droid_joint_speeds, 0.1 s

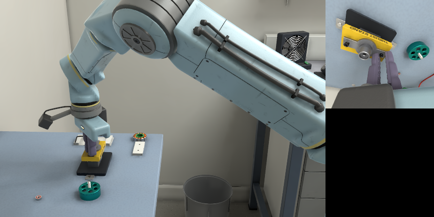R joints 6 54 -41 84 22 66 68, 581 -287 64, 1 0 -100, -60 80 -1, 10. Torso joints 534. Base. Camera 360 487 502, 6 -92 -40, -100 -6 -1

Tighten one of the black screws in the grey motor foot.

[-0.01, -0.01, -0.01, -0.05, -0.04, 0.06, 0.02, 0.72, 0.000, 0.000, 0.000, 0.00]
